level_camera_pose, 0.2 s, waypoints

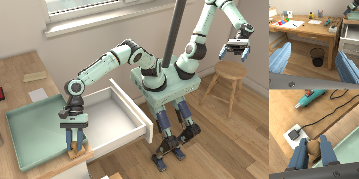R -230 712 532, 1 77 -64, -100 0 -1, 28. L 467 583 956, -54 22 -81, -78 25 58, 94. Camera 914, 0 63 77, 100 1 0
R443678383501577436400500499028 L617646489446522419422525558094

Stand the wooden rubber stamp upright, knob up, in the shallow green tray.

R443675383501576435400500499016
